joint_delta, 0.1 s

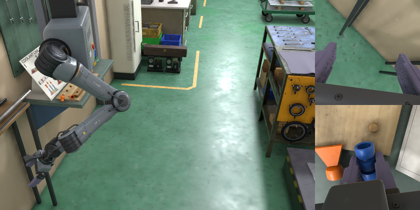R joints -44 109 -67 89 35 24 12, 75 -665 829, 14 22 -97, 98 9 17, 26. L joints -51 -10 46 127 -55 -21 -136, 196 379 818, 66 -7 -74, 26 -91 32, 94. Torso joints 456. Base. Camera -276 1398 1791, -8 -84 -53, -99 10 -1

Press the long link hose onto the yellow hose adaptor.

R512530464521530503512474 B500500500
